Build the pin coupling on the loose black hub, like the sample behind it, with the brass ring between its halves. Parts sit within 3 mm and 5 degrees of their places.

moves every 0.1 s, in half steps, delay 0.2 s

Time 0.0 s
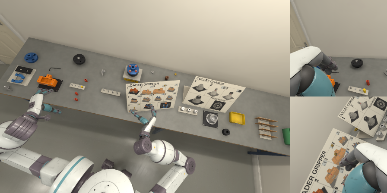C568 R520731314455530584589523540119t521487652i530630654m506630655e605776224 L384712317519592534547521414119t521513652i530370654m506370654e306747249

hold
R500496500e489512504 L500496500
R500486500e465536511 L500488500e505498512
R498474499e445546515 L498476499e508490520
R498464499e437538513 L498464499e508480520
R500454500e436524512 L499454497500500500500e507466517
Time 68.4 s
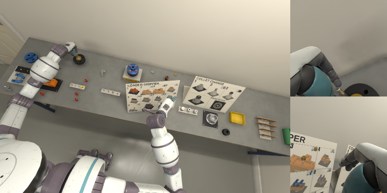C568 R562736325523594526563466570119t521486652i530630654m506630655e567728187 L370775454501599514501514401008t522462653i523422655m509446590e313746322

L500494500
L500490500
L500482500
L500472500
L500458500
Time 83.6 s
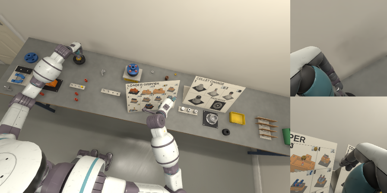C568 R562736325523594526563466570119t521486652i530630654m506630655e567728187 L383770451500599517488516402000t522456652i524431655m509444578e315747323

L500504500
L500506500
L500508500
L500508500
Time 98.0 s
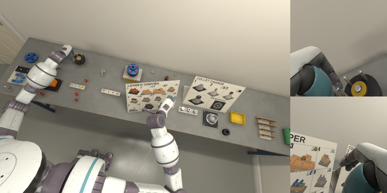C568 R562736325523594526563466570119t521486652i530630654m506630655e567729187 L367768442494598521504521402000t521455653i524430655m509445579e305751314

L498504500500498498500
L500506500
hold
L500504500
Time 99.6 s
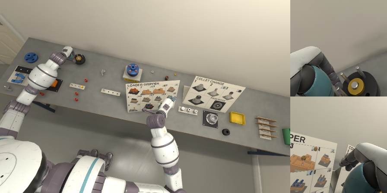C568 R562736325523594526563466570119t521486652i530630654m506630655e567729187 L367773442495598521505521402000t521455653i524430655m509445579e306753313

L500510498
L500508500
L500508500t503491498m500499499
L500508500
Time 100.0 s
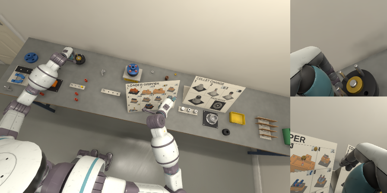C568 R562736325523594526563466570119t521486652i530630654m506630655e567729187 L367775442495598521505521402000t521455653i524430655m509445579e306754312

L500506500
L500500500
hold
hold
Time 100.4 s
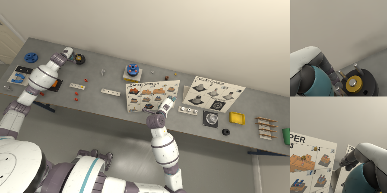C568 R562736325523594526563466570119t521486652i530630654m506630655e567728187 L367776442495598521505521402000t522455653i524430655m509444579e306754312

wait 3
Lt502493498i501507498
Lt500498499i500502499
Lt500501500i500499500
hold
Lt500501500i500499500
hold
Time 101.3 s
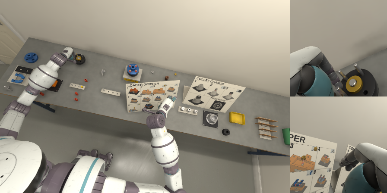C568 R562736325523594526563466570119t521486652i530630654m506630655e567729187 L367776442495598521505521402000t521456653i524428655m509444579e306754312

Lt501503500i500497500
Lt500506500i499494500m500502503
Lt500505500m500501504
Lm500501509
Lm500499506
Lm500500504
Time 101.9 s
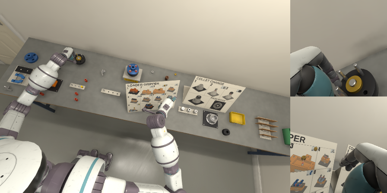C568 R562736325523594526563466570119t521486652i530630654m506630655e567729187 L367776442495598521505521402007t521462653i524423655m509445581e306754312

Lm500500503
L500498500m500500503
hold
L500494500m500500503
L500490500
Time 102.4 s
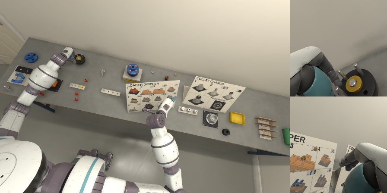C568 R562736325523594526563466570119t521486652i530630654m506630655e567729187 L367776442495598521505521402009t522462653i523422655m509445589e306754312

L500480500
L500470500m500500501
L500456500
L500448500
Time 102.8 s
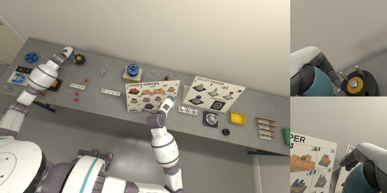C568 R562736325523594526563466570119t521486652i530630654m506630655e567729187 L367773442495598521505521402009t522463653i523422655m509445592e306754312

L500452500
L500464500
L502480500
hold
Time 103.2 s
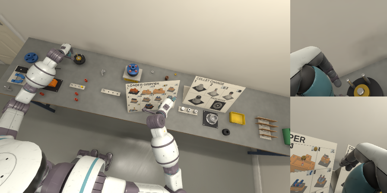C568 R562736325523594526563466570119t521486652i530630654m506630655e567728187 L367765442495598521505521402009t522463653i523422655m509445592e305751315

hold
hold
L509498490500504500500t500502500i500498500
L520498478502506499500i500497500
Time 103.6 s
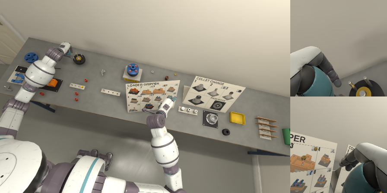C568 R562736325523594526563466570119t521486652i530630654m506630655e567729187 L367761442495598521505521402009t522463653i523422655m509445592e306750316

L534498463504508499500
L547496452506510499500e488514481
L558496440507514498500
L566494432509516496500
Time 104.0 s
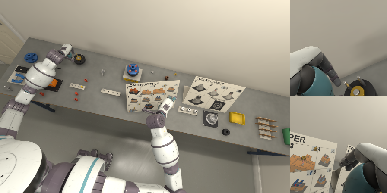C568 R562736325523594526563466570119t521486652i530630654m506630655e567729187 L372761436497597523501523403012t521464653i523419655m509445593e305751314

L572496425507518496500
L577496422507518498500
L580496419502520499500e502516484
L580498419500520498500e505514489
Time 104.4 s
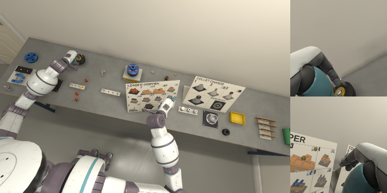C568 R562736325523594526563466570119t521486652i530630654m506630655e567729187 L386759422502596529490529405012t521464653i523419655m509445593e303756308

L579500421500520500500e511516490
L580504419500518500500e517520490
L582506419500518498500e521520491
L579510421499520498500
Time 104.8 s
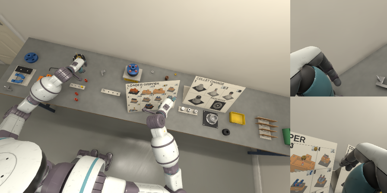C568 R562736325523594526563466570119t521486652i530630654m506630655e567729187 L403759405506595531477531408012t521464653i523419655m509445593e304760305

L579516421498520500500
L579520423498520500500
L576532424498518500500
L573540427498518500500e523524483
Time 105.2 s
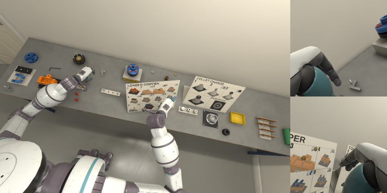C568 R562736325523594526563466570119t521486652i530630654m506630655e567729187 L420761388511595530465532412012t521464653i523419655m509445593e309764303

L563548435498518500500
L552552449498516500500
L533558465498512500500
L519552482500508498500
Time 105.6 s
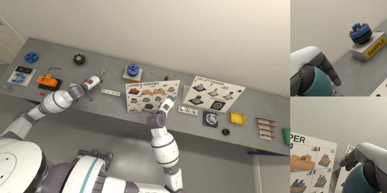C568 R562736325523594526563466570119t521486652i530630654m506630655e567728187 L435770374514595528454531417012t521464653i523419655m509445593e314770300

L506542491
L501530496
L500516500
hold
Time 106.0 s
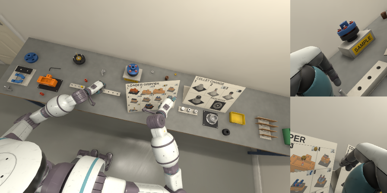C568 R562736325523594526563466570119t521486652i530630654m506630655e567728187 L438780370516595527451531419012t521464653i523419655m509445593e314774294

L500500500
hold
hold
hold
L500500502t500497500i500504500
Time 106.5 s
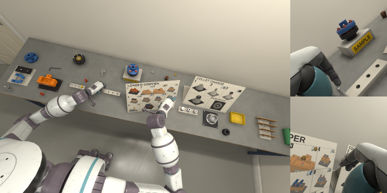C568 R562736325523594526563466570119t521486652i530630654m506630655e567728187 L438781370516595527451531419012t521464653i523419655m509445593e314774293

L501500502t500495500i500506500
L501500502
Lt500496500i501506500
Lt500496500i501506500
Li501506500
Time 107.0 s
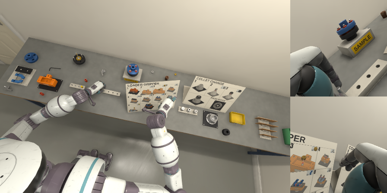C568 R562736325523594526563466570119t521486652i530630654m506630655e567728187 L439781371516595527451531419005t522460653i524424655m509445593e314774293

Lt500496500i501506500
Lt500499500i500503499
Lt500496499i500506498m500500499
L500502500t501492497i501508496m500501496
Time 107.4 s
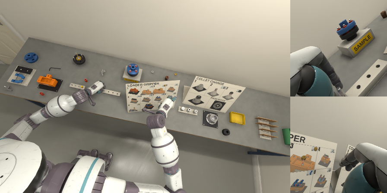C568 R562736325523594526563466570119t521486652i530630654m506630655e567728187 L438781371516595527451531419000t522458653i524429656m509445593e314774293

Lt501491497i502509497
Lt501490497i502509497m500500496
Lm500500496
Lm500500496
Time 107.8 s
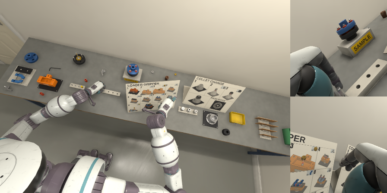C568 R562736325523594526563466570119t521486652i530630654m506630655e567728187 L438781371516595527451531419000t522457653i525431655m509446589e314774293

Lm500500496
hold
Lm500500496
L500498500
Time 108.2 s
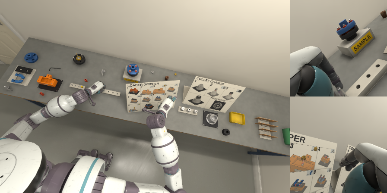C568 R562736325523594526563466570119t521486652i530630654m506630655e567728187 L438781371516595527451531419000t522457653i525431655m509446584e314774293

L500492500m500499497
L500482500
L500466500
L500452500e504484526
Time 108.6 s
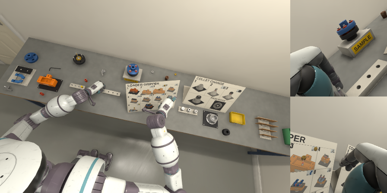C568 R562736325523594526563466570119t521486652i530630654m506630655e567729187 L438780371516595527451531419000t522457653i525431655m509445580e314774294

L501438502
L501428502
L500432500
L500446500
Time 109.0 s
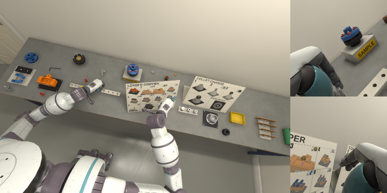C568 R562736325523594526563466570119t521486652i530630654m506630655e567728187 L438771371516595527451532419000t522457653i525431655m509445580e315771298

L500470500
L500490500
hold
hold
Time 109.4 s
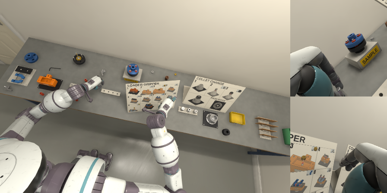C568 R562736325523594526563466570119t521486652i530630654m506630655e567728187 L438760371516595527451531419000t522457653i525431655m509445580e318769303

L494494509500498500500
L485490519
L471484534498494501500
L462480544498492501500t502490497m500499499e483478518
L453474556500490500500e477474519
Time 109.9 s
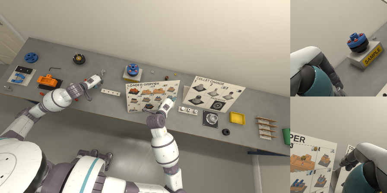C568 R562736325523594526563466570119t521486652i530630654m506630655e567728187 L436759373516595527452531418000t522457653i525431655m509445580e317768304

L445474563500488500500
L437474571500486500500
L434476576500486502500
L431482578500486502500
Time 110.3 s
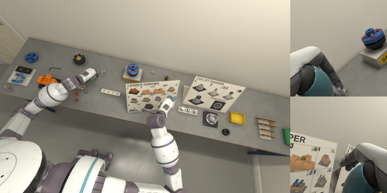C568 R562736325523594526563466570119t521486652i530630654m506630655e567729187 L428754383514595527457530415000t522456653i525431655m509444579e313763307

L433484580500486502500
L431492580500486502500e478474513
L431496580500486502500e479474511
L431500580498486500500e483478510
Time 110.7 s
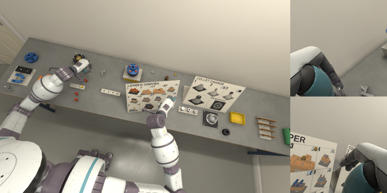C568 R562736325523594526563466570119t521486652i530630654m506630655e567729187 L412750402510596527467529410000t522456653i525431655m509444579e309758310

L431502580498484500500e489480512
L431508580498484501500
L433508580497486503500
L433514580493486504500
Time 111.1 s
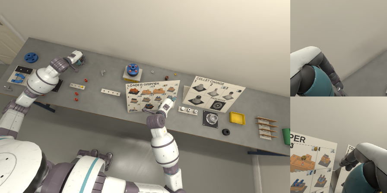C568 R562736325523594526563466570119t521486652i530630654m506630655e567729187 L397751418506596526476527407000t522456653i525431655m509444579e305753313

L436524577489486503500
L447538565491486504500
L462552546493488504500
L480558524
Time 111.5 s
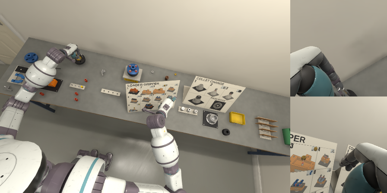C568 R562736325523594526563466570119t521486652i530630654m506630655e567729187 L383754435502598520485520403000t522456653i525431655m509444579e306749317

L492554508
L500542500
L502526500
L500514500
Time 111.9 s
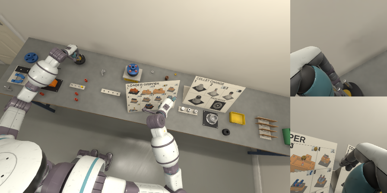C568 R562736325523594526563466570119t521486652i530630654m506630655e567729187 L379766439500599517489517402000t522456653i525431655m509444579e308750317

Lt503490498
hold
hold
hold
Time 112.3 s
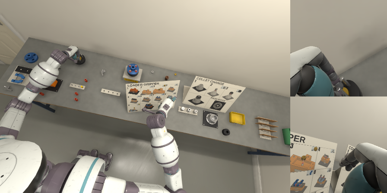C568 R562736325523594526563466570119t521486652i530630654m506630655e567729187 L379768439500598518489517402000t523456653i525431655m509444579e308751316

L500504498502500500500
L499506496504500499500
L499508496
L499504498
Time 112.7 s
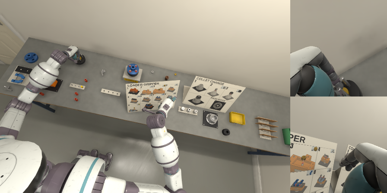C568 R562736325523594526563466570119t521486652i530630654m506630655e567729187 L379769439500598519489518402000t523456653i525431655m509444579e308752316

L500504500
L500506500
hold
L500504500
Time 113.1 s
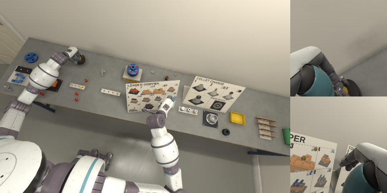C568 R562736325523594526563466570119t521486652i530630654m506630655e567729187 L379770439500598520489520403000t523456653i525431655m509444579e307753314

L500502500
L500504500
L500506500
L500508500
L500500500
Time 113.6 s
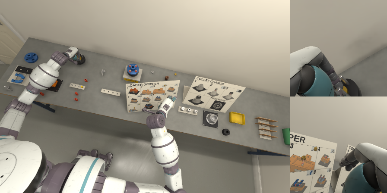C568 R562736325523594526563466570119t521486652i530630654m506630655e567729187 L379771439500598520489520403000t523456653i525431655m509444579e307753314

hold
hold
Lt500491497
hold
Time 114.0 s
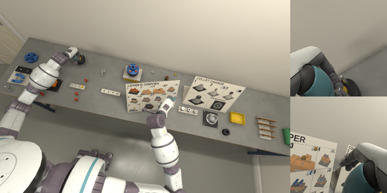C568 R562736325523594526563466570119t521486652i530630654m506630655e567729187 L379771439500598520489519403000t523456653i525431655m509444579e307753314

hold
L500496500
L500492500
hold
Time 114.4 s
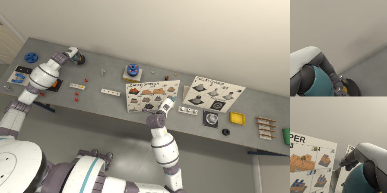C568 R562736325523594526563466570119t521486652i530630654m506630655e567729187 L379771439500598520489519403000t523456653i525431655m509444579e307753314

hold
hold
L501498502493500502500
L501498504488498505500
L501496504490498506500
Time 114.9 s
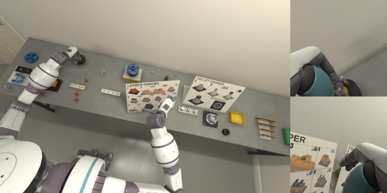C568 R562736325523594526563466570119t521486652i530630654m506630655e567729187 L379770439500598520489519403000t523456653i525431655m509444579e307753315

L501502502
L500500502498500501500
hold
hold
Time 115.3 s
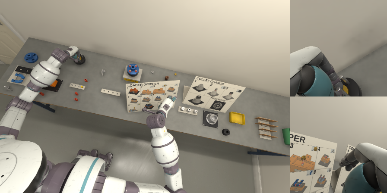C568 R562736325523594526563466570119t521486652i530630654m506630655e567728187 L379770439497599514489513401000t523456653i525431655m509444579e310751318

hold
hold
L500502500
L500506500
hold
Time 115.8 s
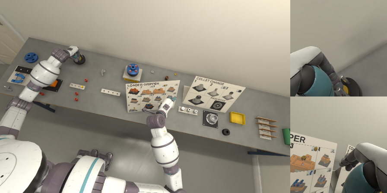C568 R562736325523594526563466570119t521486652i530630654m506630655e567729187 L379769439497599513489513401000t523456653i525431655m509444579e310750318

L500504500
L500504500502502500500
hold
L498504500500500500500
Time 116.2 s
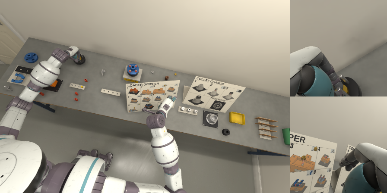C568 R562736325523594526563466570119t521486652i530630654m506630655e567729187 L379770439497599513489513401000t523456653i525431655m509444579e310751318

L500504500
L500506500
L500506500
L500506500
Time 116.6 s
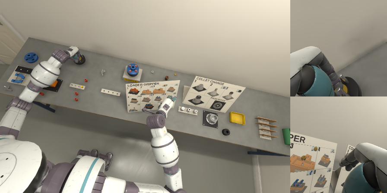C568 R562736325523594526563466570119t521486652i530630654m506630655e567729187 L379771439497599514488513402000t523456653i525431655m509444579e310751317

L500508500t501490497i500508498
L500510500
L500510500
L500510498
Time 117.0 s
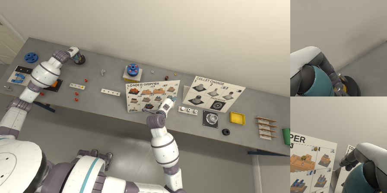C568 R562736325523594526563466570119t521486652i530630654m506630655e567729187 L379773439497599513488513402000t523456653i525431655m509444579e310751317

L500510498
L500508500
L500506500
L500506500
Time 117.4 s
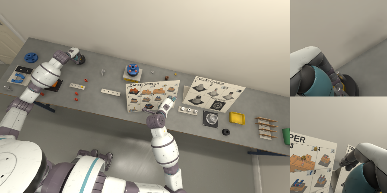C568 R562736325523594526563466570119t521486652i530630654m506630655e567729187 L379774439497599513488513402000t523456653i524431655m509444579e310752316

L500508500
L500500502
hold
Li502510497
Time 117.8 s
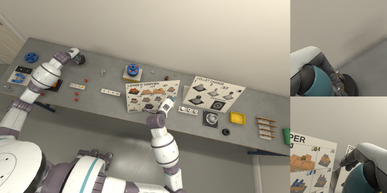C568 R562736325523594526563466570119t521486652i530630654m506630655e567729187 L379775439497599514488513402000t522455653i524430656m509444579e310753316

hold
hold
hold
Lt500495499i500505498
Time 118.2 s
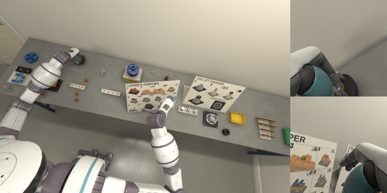C568 R562736325523594526563466570119t521486652i530630654m506630655e567729187 L379775439497599513488513402000t522455653i524430656m509444579e310753316

Lt500499500i500501500
Lt500501500i500499500
hold
L500500500t500501500i500499500
